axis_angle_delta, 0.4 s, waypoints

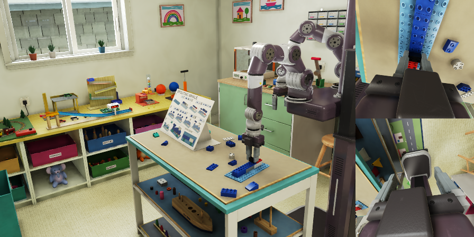R 349 -20 165, 0 0 -100, 0 -100 0, 94. L 63 491 64, 0 0 -100, 99 17 0, 30. Base. Camera -952 1495 731, 82 -48 -31, -52 -85 -5

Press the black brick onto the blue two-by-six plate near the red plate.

right position: 0.0 0.0 0.1
left position: 0.0 -0.1 0.2; rotation: -0.23 0.28 -0.93 0.4; gripper: 0.0
base: 0.0 0.0 0.0
